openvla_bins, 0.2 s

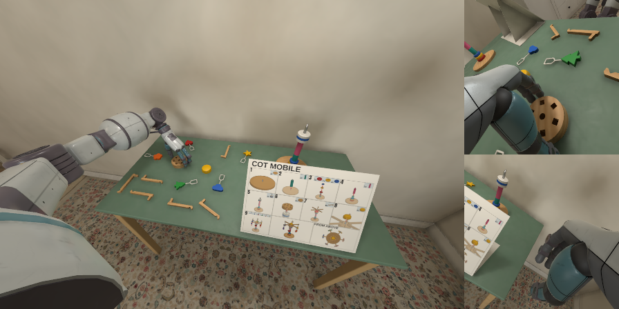R 590 130 280, 0 74 67, 13 -67 73, 38, tips 21 29 153, 34 87 154, 9 87 154. L -306 26 891, 0 74 68, -87 -34 37, 99, tips 21 2 153, 34 -118 155, 9 -118 155. Base. Head 30 42. Camera 646, 0 -74 -67

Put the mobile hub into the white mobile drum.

128 128 128 128 128 128 82 128 128 128 128 128 128 128 128 128 128 130 130 128 128 128 213 128 128 128 128 128 128 128 128 128 128 128 128 128 128
